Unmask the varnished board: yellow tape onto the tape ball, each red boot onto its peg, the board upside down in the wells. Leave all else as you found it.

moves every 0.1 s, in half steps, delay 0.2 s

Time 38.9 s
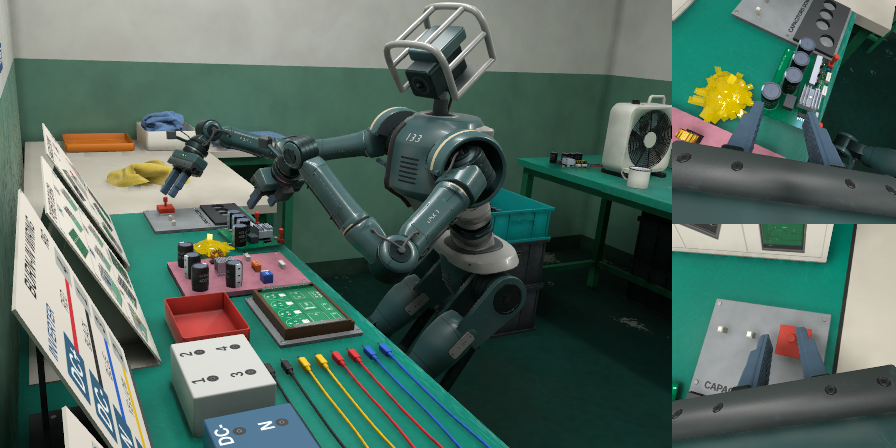C516 R392610692455576454428499570030e480589751 L461598626456569557579500561046e536607566

R588488445500498498500
R592492443
R592496443500496500500
R592496443
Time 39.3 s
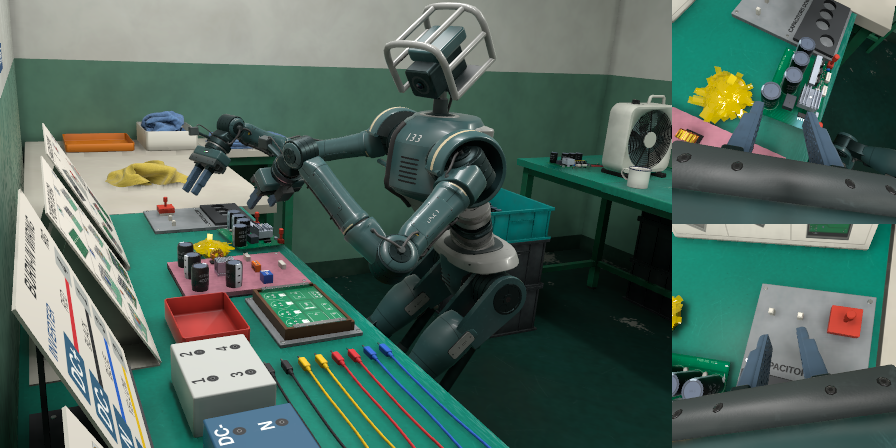C516 R411606680456577454428500569030e483591757 L461598626456569557579500561046e536608566

R590496443500496498500
R590496443
R590498443
R590498443500498498500
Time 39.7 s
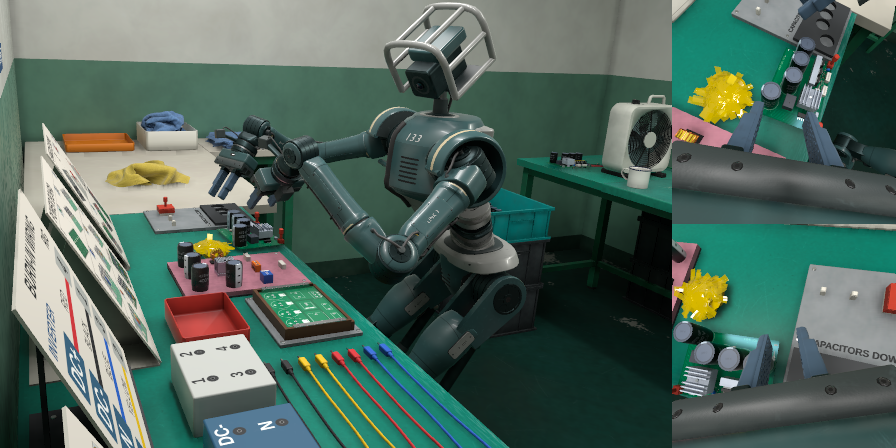C516 R431605668457577453426500567030e483593757 L461598626456569557579500561046e536608566

R592500443500496498500
R590502445
R590504445500498500500
R590506443500498500500
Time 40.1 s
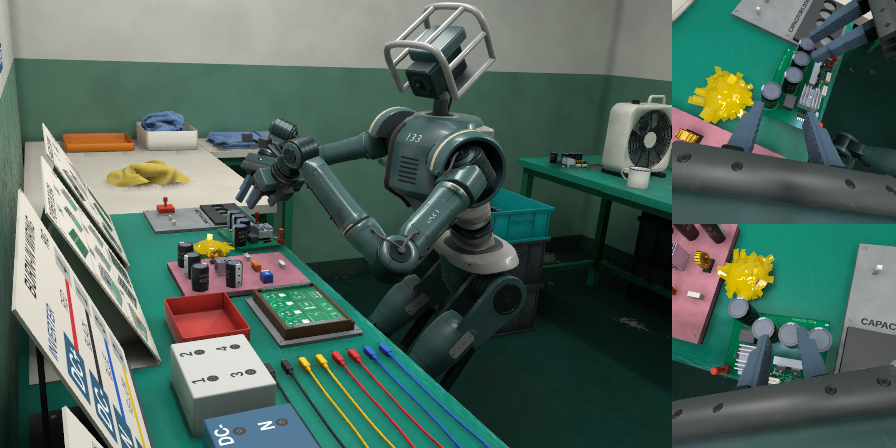C516 R451605656458577452425500566030e481595751 L461598626456569557579500561046e536607566

R584506447500496498500
R573504455
R552504467
R524502485
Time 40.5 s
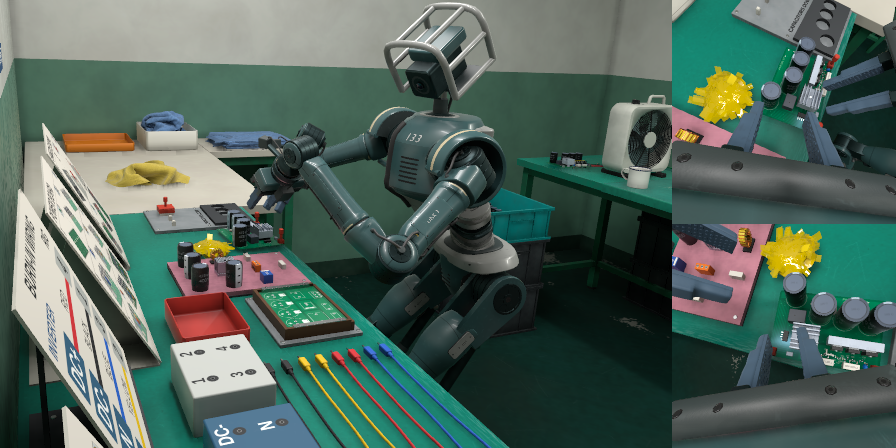C516 R469606644459577451424501565030e479597739 L461598626456569557579500561046e536607566

hold
hold
hold
R496518497
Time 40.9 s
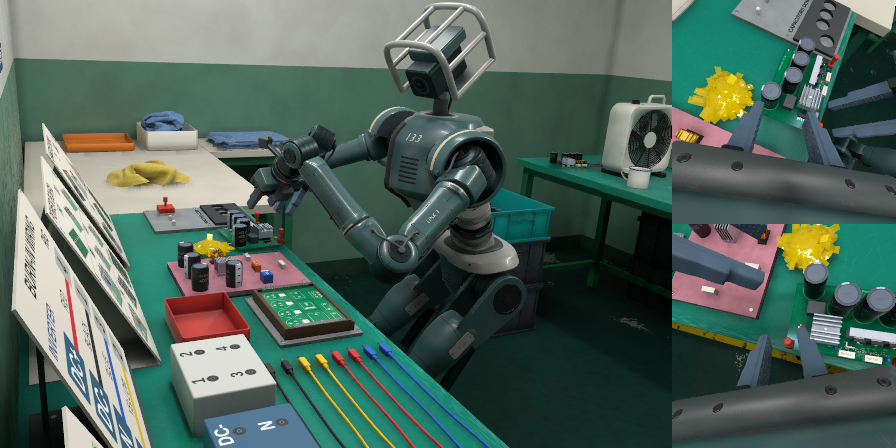C516 R474606641459577451424501565030e478598733 L461598626456569557579500561046e536607566

R493538493502500500500
R493550493
R495548493500498498500
R498538498
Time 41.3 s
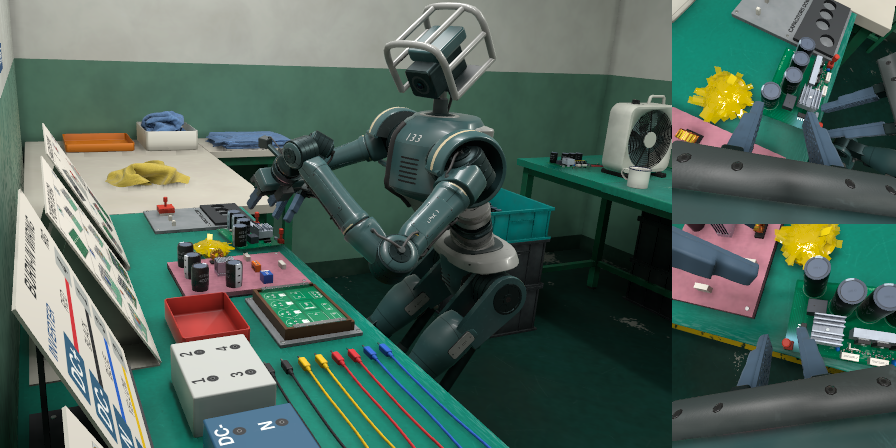C516 R473611640460578452424500565030e479600734 L461598626456569557579500561046e536608566

R498524500
R500516500
R500510500
R500506500
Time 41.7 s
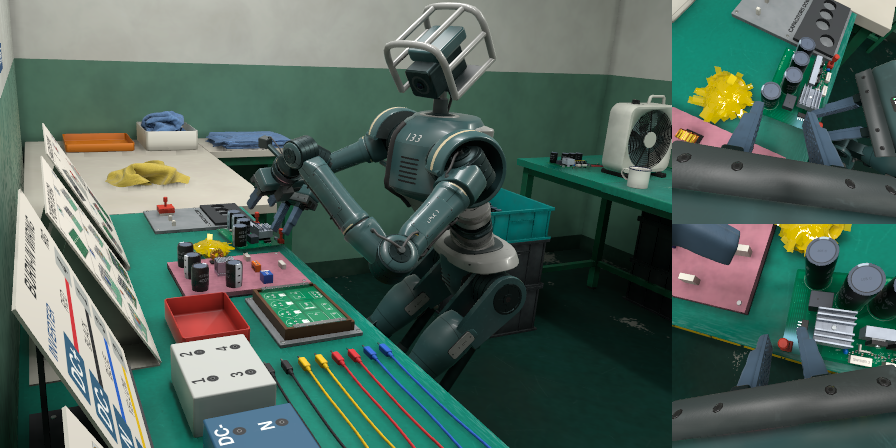C516 R473619640461578451423501564030e481604735 L461598626456569557579500561046e536607566

R500502500
hold
R500498500500500500470
hold
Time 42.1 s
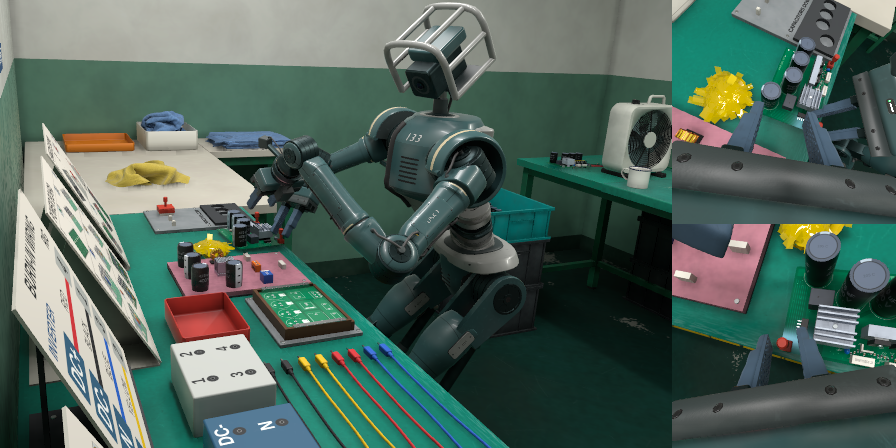C516 R473620640461578451423501564030e482605736 L461598626456569557579500561046e536607566

R500500500
hold
hold
hold
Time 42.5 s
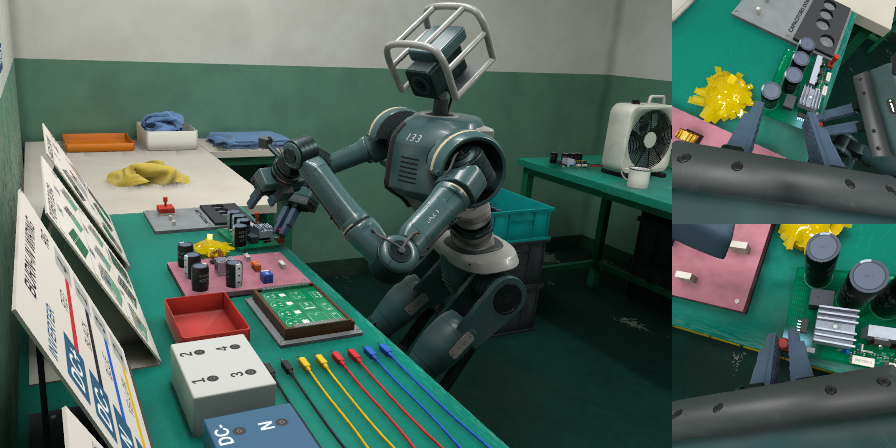C516 R473620640461578451423501564011e482604736 L461598626456569557579500561046e536607566

R500498500
R500488500
R498472500
R492458503
R481452508
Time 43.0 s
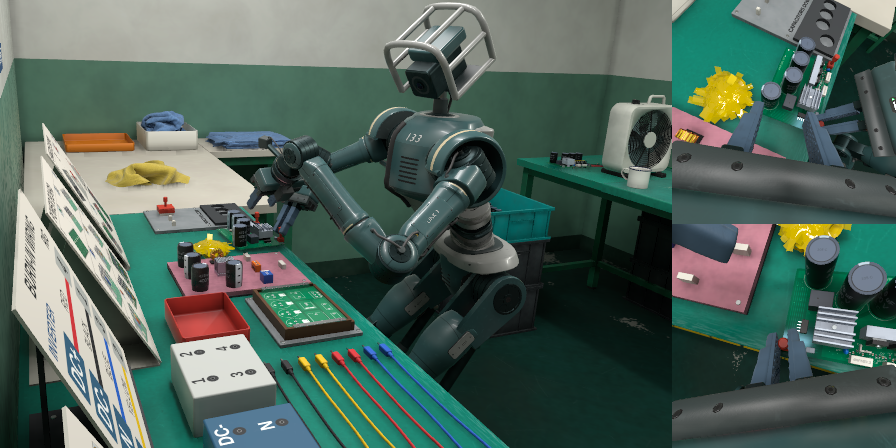C516 R473618640461578451423501564011e481604736 L461598626456569557579500561046e536608566

R456448517500502500500
R433448528500504500500
R419458534
R412472537500502502500
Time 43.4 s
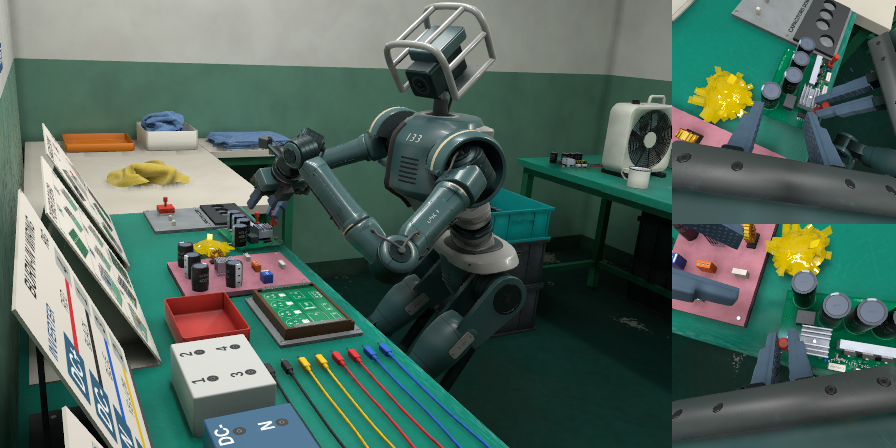C516 R466607643460578452424501565011e479599736 L461598626456569557579500561046e536608566

R408486539500504502500
R408494539500504502500
R406498540500504502500
R406502540
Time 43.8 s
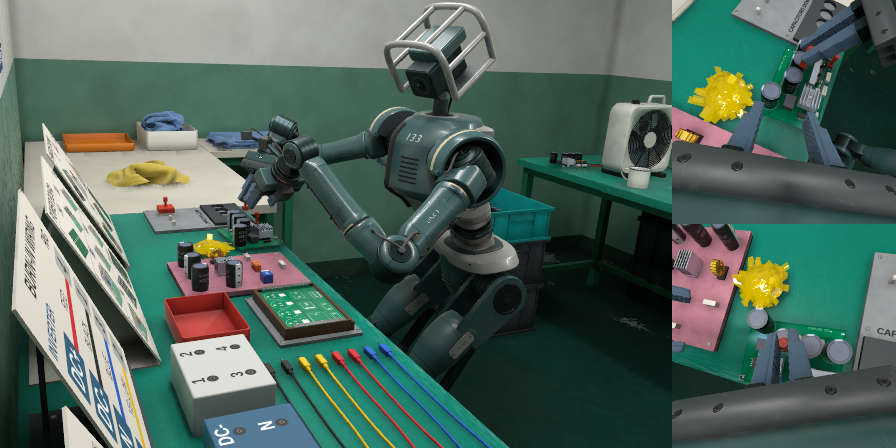C516 R447602651459578453425501566011e478594743 L461598626456569557579500561046e536608566

R410510539500504502500
R410518539
R412528537
R416534536498504500500
